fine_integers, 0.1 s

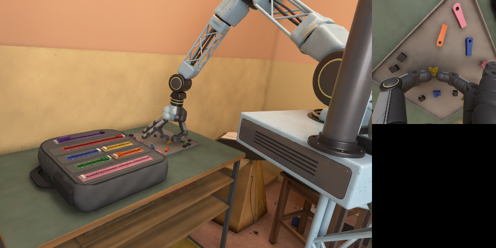R 713 184 742, 4 9 -100, 36 93 10, 8, tips 0 -17 158, 30 121 160, 0 15 159, -30 125 157. Base. Camera -307 629 1184, 85 -44 -30, -43 -90 9
71292,18391,74207,5764,30629,1516,823,0,-1696,15757,3034,12119,16015,0,1457,15944,-3035,12461,15692,0,0,0

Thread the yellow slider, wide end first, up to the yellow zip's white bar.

71294,18425,73852,5740,30608,1525,864,0,-1796,15757,3034,12483,15661,0,1357,15944,-3034,12541,15705,16,0,0
